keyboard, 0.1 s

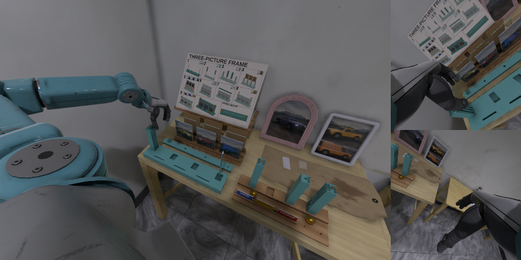R 468 322 -133, 0 100 0, 77 0 64, 96, tips 15 -12 123, 21 106 124, 4 106 125. L -140 392 525, 0 100 2, -46 2 -89, 50, tips 15 -14 124, 21 -79 125, 4 -79 125. Base. Head 51 39. Camera 605, 0 63 77, 100 0 0

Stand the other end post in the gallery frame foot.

L> d25 s12
